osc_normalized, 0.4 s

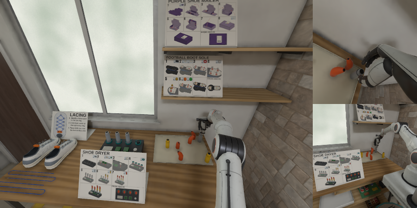R 894 -195 140, 0 0 -100, 100 -5 0, 45, tips 21 33 177, 34 100 178, 9 100 178, -14 57 94, -30 56 84. Base. Camera 34 163 854, 88 7 -46, 8 -100 0

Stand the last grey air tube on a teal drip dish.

[-0.004, -0.001, -0.241, 0.001, 0.004, 0.000, 0.33, 0.000, 0.000, 0.000, 0.000, 0.000, 0.000, 0.000, 0.000, 0.000, 0.000, 0.000, 0.000, 0.000, 0.000, 0.000, 0.000, 0.000, 0.000]
